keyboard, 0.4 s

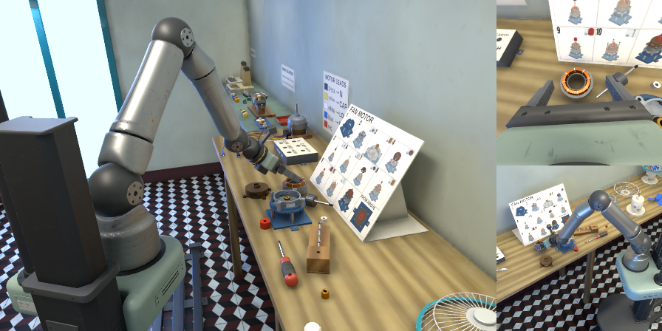R 97 527 1214, 71 65 28, 37 -1 -93, 101. Base. Camera 610, -2 38 93, 100 7 0

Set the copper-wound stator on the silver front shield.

> d2 f5 w7 q1
